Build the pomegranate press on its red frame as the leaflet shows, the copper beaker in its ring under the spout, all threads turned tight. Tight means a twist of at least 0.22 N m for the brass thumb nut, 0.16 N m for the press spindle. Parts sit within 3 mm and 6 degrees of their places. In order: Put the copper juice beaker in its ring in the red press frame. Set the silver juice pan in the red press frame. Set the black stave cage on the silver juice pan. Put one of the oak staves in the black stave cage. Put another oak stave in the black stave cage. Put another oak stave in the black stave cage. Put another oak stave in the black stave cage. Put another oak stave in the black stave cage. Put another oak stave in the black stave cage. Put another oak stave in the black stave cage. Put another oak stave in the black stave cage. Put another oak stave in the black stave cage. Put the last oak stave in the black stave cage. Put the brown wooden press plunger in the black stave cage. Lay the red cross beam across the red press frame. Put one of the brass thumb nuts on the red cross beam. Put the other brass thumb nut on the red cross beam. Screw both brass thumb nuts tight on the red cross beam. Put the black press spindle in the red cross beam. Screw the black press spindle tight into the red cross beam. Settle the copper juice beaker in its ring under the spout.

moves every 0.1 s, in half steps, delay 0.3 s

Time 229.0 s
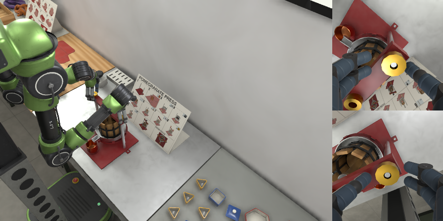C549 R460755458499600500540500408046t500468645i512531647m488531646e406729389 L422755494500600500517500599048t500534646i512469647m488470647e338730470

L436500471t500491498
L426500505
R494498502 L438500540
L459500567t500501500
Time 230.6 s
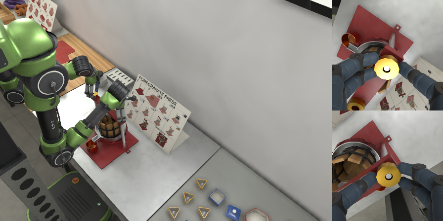C549 R460755458501600491520491402029t500476645i512523646m488522646e407729389 L421756497496600492537509593024t500522643i512480644m488480645e338730471

R499498496501510497500t500497500i500504500m500506501 L497498495501512497500t500502500i500498500m500497500
R499498496502440499500t500496500i500504500m500506500 L497498495500442500500t500501500i500498500
R499500496500388500500t500498500 L496498498500388500500i500498500
R499500498501362502500 L497500499500360500500
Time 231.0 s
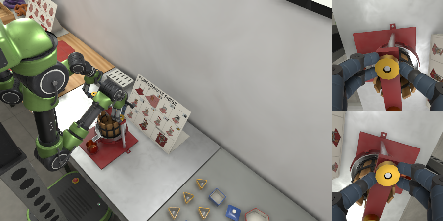C549 R460755458496600492460491409027t500477645i512522646m488519646e405728384 L421756497493600495584509554026t500524644i512480645m488480645e333730470

R496498501503378501500t500499501i500496501m500497501 L496500501502376499500t500503502i500501502m500501502
R496498501503420501500i500496500m500497501 L496500501502420499500i500501502
R496498501502488499500i500495500 L496498501502490499500
R499498498500560500500t500503499i500498499m500499500 L499498498500562500500t500497500m500501500
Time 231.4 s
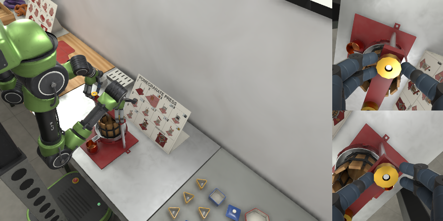C549 R461755458501600490517490402034t500474645i512525646m488524646e406729387 L421756496496600491540509591031t500526644i512478645m488478645e336730470

R499498498498614501500t500514496i500491497m500492497 L498498497501614502500t500485496i500508497m500508497
R501498497500640500500t500524491i500483494m500484494 L501498497500640500500t500494500i500502500m500501500
R500498500502622499500t500520492i500485495m500486495 L501498497502622499500t500502500i500494500m500493500
R502498499501580497500t500509497i500494498m500499500 L501498497501578497500i500491501m500490501
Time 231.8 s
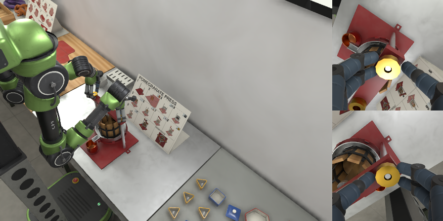C549 R460755458501600491520491403030t500474645i512521646m488522646e407729389 L420756497497600492537509592031t500527646i512479647m488479646e337730471

R503498498501512497500t500498501i500504500m500508502 L499498496501510497500t500503500i500492501m500491501
R504498495501442497500t500494502i500507501m500512503 L501500497500440500500i500496500m500496500
R502498496502390499500t500494501i500507500m500513502 L501500497500388500500i500499500m500499500
R499500496502362499500t500494501m500507501 L500500500500360500500m500501500
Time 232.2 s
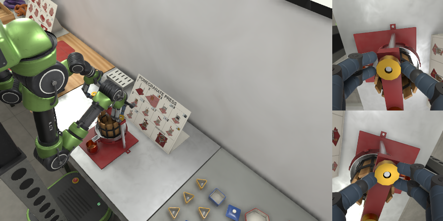C549 R460755458495600492461491409022t500478644i512520646m488515644e405728384 L420756497492600496584509554035t500527646i512475646m488475646e332730470

R497498499503378501500t500502500i500498500m500498500 L498498501502376499500t500495500i500505500m500505500
R497498502503420501500t500514496i500488497m500488497 L497498502502420499500t500499500
R497498502501490502500t500525491i500480495m500479494 L497498499502490499500i500505500m500505500
R500498500500562500500t500530486i500476491m500476491 L499498498500562500500i500505500m500505500
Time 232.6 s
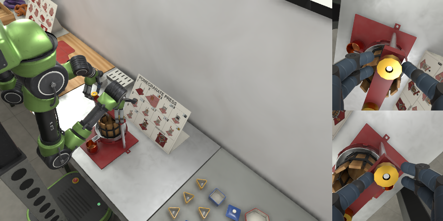C549 R460755457502600491517491402038t500472645i512527646m488527647e406729387 L420756496496600491540509591038t500528646i512473647m488473646e335730470

R501498497498614501500 L499498496500614500500t500495498i500502499m500502499
R501496497499640498500t500528487i500478492m500479492 L499498496500640500500t500484495i500509497m500509497
R501496497502622499500 L501498497502622499500t500495500i500501500m500502500
R499496496502580499500 L502498496501578497500t500491498i500506499m500506499
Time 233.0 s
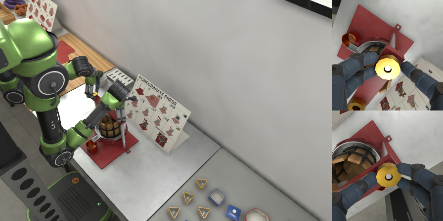C549 R460756458501600491520491402024t500479644i512520645m488519645e407729389 L421756497496600492537509592031t500527646i512479647m488479646e337730471

Rm500481493 Lt500480492i500514495m500515495
Rt500525488i500482493 Lt500472487i500522491m500523491
Rt500524489i500484493m500481492 Lt500475489i500520492m500520492
Rt500523490i500484494m500482493
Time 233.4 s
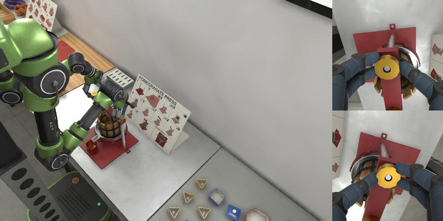C549 R461755458496600492461491408022t500479644i512518645m488519645e405728384 L421756497492600496584509553026t500524645i512481646m488480646e332730470

Rt500522491i500485494 Lt500483493i500514495m500515495
Rm500483493 Lt500494499i500505499m500505499
Rt500521491 L498498494500492500500t500501500i500499500m500499500
L497498495500452500500t500502500i500498500m500498500
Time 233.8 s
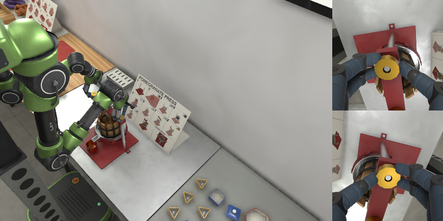C549 R461755458496600492459491409022t500479644i512518645m488519646e405728383 L421756497492600496585509551023t500522644i512482645m488481646e332730470

Ri500486495 L495498496500406500500t500502500i500496500m500497500
L496498498500368500500t500502500m500497500
L496498501502362499500i500498501m500499501
L497498502502398499500t500489497i500508498m500509498
L496498501502450499500t500477491i500518494m500518494
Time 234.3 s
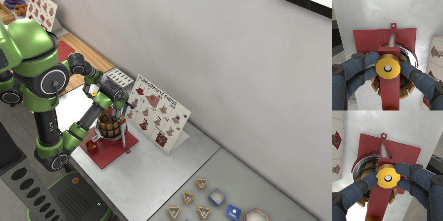C549 R461755458496600492459491409022t500479644i512518645m488519646e405728383 L421756497493600494573509568029t500526645i512480646m488479646e333730470

L497498499500526500500t500469486i500524490m500524490
L498498497500588500500t500472487i500521492
L499498496500630500500m500522491
L499496496502640499500t500479492i500515494m500517494
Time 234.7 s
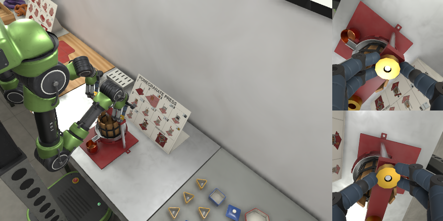C549 R461755458496600492459491409022t500479644i512518645m488519646e405728383 L421756497498600491519509598025t500523644i512482645m488481646e338730471

L499496496501604497500t500493498i500505498m500506498
L499496496501552497500t500501500i500499500m500499500
L498498497501476497500t500502500i500498500m500498500
L496498498502414499500t500502500i500497500m500497500
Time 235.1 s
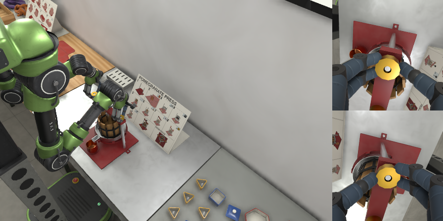C549 R461755458496600492459491409022t500479644i512518645m488519646e404728383 L421756497493600493569510572023t500523644i512483645m488482646e334730470

L496498498502372499500i500498500
L496498501502362499500t500503502i500498501m500499501
L497498499502398499500t500491498i500507498m500508498
L497498499502450499500t500479493i500516495m500517495
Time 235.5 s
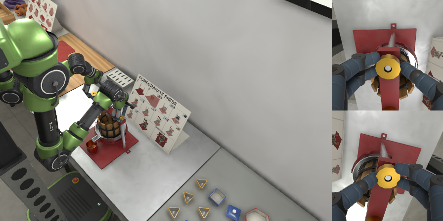C549 R461755458496600492459491409022t500479644i512518645m488519646e405728383 L421756497493600494573509568028t500526644i512481646m488480646e333730470

L499498498500528500500t500470487i500523491m500524491
L499498498500590500500
L501496497500630500500t500472488i500521492m500522491
Rt500521492 L499496496499636498500t500479492i500515495m500517494
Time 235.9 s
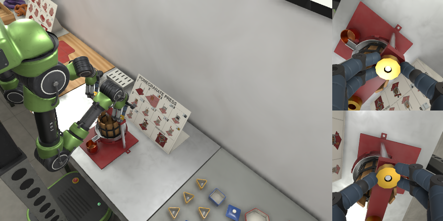C549 R461755458496600492459491409022t500479644i512518645m488519646e405728383 L421756497498600492519508598025t500524644i512483645m488481646e338730471

L499496496501602497500t500493498i500505498m500506498
L499496496501550497500t500501500i500499500m500499500
L498496497501474497500t500502500i500498500m500498500
L498498497499412498500t500502500i500498500m500497500
